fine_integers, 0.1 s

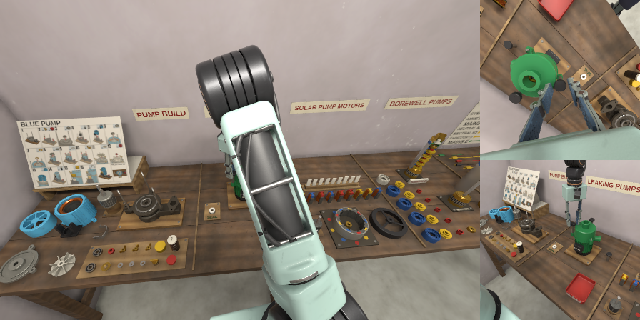R 570 40 215, -1 0 -100, -80 60 1, 38. Base. Camera 3 119 780, 73 -14 -66, -19 -98 0
57032,3977,21529,13958,-28088,-59,3786,0,0,0

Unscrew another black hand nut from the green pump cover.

57031,3976,21529,6605,-30619,30,3786,-12,0,0
